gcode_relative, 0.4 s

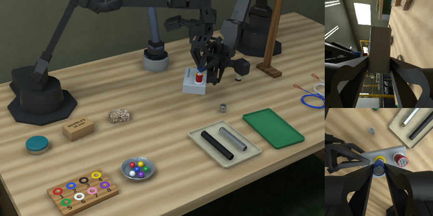R 327 -52 957, 0 1 -100, 67 -74 -1, 19. L 310 -23 900, 45 -89 -2, -1 2 -100, 32. Camera 1269 -829 1597, -69 47 -55, 54 84 4

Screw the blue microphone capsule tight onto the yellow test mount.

T1 G91 G1 X0.2 Y0.1 Z-4.1 A0.1 B0.2 C0.1 S14.2
T2 G91 G1 X0.0 Y0.0 Z0.0 A0.0 B0.0 C0.0 S27.2
